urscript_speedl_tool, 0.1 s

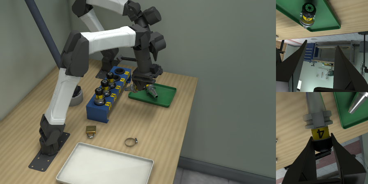R 30 717 1006, 24 97 0, 50 -12 86, 33. L 74 724 1227, 36 73 -58, 85 -1 52, 54. Camera 851, 1 60 80, 100 -2 0

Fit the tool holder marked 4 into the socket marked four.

speedl(in_tool([0.055, 0.084, -0.095, 0.01, -0.56, -0.34]), a=5) # right
rq_move(178) # right
speedl(in_tool([-0.003, 0.002, -0.002, 0.00, 0.00, 0.00]), a=5) # left
rq_move(70) # left
